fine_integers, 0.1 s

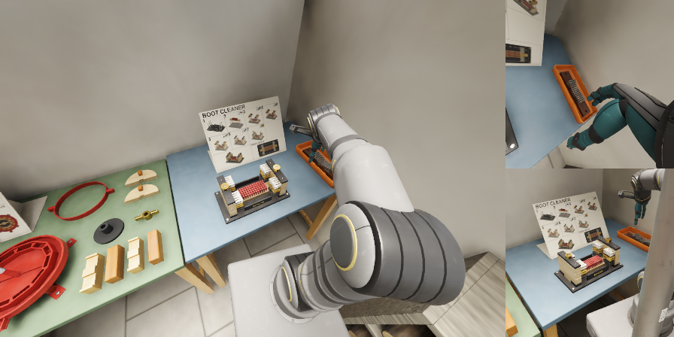R 404 -191 244, 0 2 -100, 58 -81 -2, 71, tips 12 -3 104, 20 81 105, 5 81 105. Base. Camera 16 140 658, 66 -16 -74, -23 -97 0
40439,-19136,24401,-29751,-9534,-38,7084,1240,-260,10423,2046,8100,10545,523,8067,10513,0,0,0

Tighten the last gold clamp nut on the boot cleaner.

39920,-20264,25172,-29188,-11339,-67,7083,1248,-250,10426,2046,8120,10542,522,8118,10507,1,18,4
